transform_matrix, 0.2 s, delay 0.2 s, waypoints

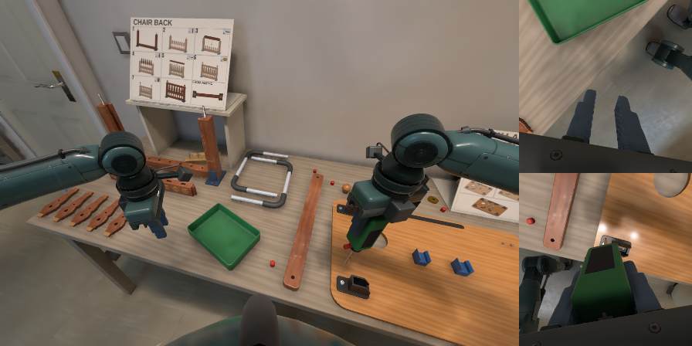R 364 -223 235, 1 0 -100, 20 -98 0, 42. L 396 229 189, -1 0 -100, -97 -23 1, 23. Base. Head 0 40. Camera 114 0 593, 77 0 -64, 0 -100 0
right matrix: 0.979 0.202 0.006 0.364 0.202 -0.979 0.002 -0.223 0.007 -0.001 -1.000 0.235; gripper: 0.042
left matrix: 0.235 -0.972 -0.006 0.396 -0.972 -0.235 -0.003 0.229 0.001 0.007 -1.000 0.189; gripper: 0.023
base: 0.000 0.000 0.000
head: 0.000 0.699

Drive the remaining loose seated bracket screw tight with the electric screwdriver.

right matrix: 0.977 0.214 -0.001 0.353 0.214 -0.977 0.006 -0.219 0.000 -0.006 -1.000 0.232; gripper: 0.032
left matrix: 0.231 -0.973 -0.001 0.396 -0.973 -0.231 -0.017 0.229 0.016 0.005 -1.000 0.190
base: 0.000 0.000 0.001
head: 0.005 0.698
